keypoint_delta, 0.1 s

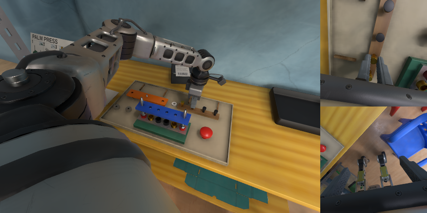R 337 175 58, 0 100 0, 60 0 -80, 110. L 151 454 477, 0 100 0, -38 0 -92, 15. Base. Head 53 45. Camera 507, 0 70 71, 100 0 0

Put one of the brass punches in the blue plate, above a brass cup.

R500500500 L499493500504500506498500494 B500500500
